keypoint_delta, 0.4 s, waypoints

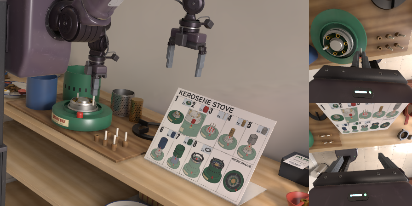R 131 304 1404, 0 100 0, 73 0 -69, 110. L -185 527 1774, 0 100 0, 53 0 -85, 7. Base. Camera 703, 4 29 96, 99 -12 0

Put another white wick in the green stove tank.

R500500500 L462483611500500500500500500 B500500500
